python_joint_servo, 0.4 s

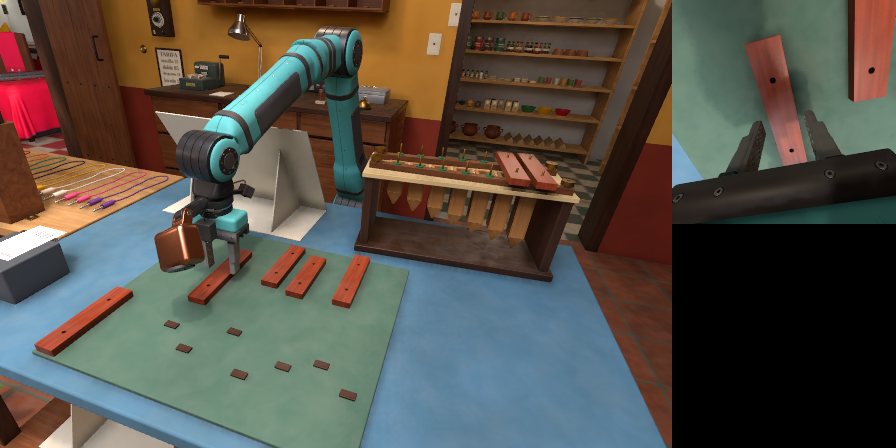R joints 23 16 95 0 69 -7, 740 -286 821, 0 0 -100, 27 96 0, 48. Base. Camera 1351 -55 1248, -88 -1 -47, -3 100 4
arm.servo_j([0.399, 0.275, 1.657, 0.002, 1.204, -0.122])
arm.gripper.move(0.048)
base.move(0.000, 0.000, 0.000)

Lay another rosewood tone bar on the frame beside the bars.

arm.servo_j([0.400, 0.283, 1.680, 0.002, 1.173, -0.123])
